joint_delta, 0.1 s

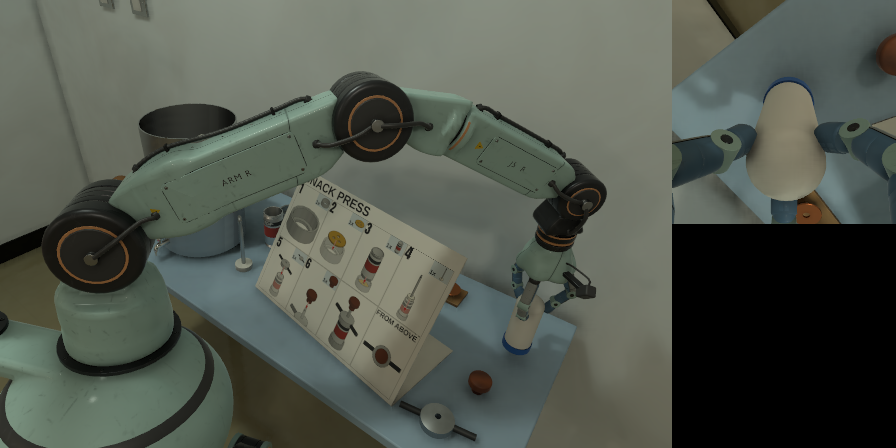R joints 68 57 55 12 61 -164, 239 -630 146, 5 -4 -100, -2 100 -4, 41, tips 0 -28 145, 26 15 146, -25 14 146. Torso joints 245. Base. Camera -447 -391 727, 81 16 -56, 22 -97 4

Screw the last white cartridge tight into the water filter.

R507452506494546474485t500526487i465480477m532481479 B500500500
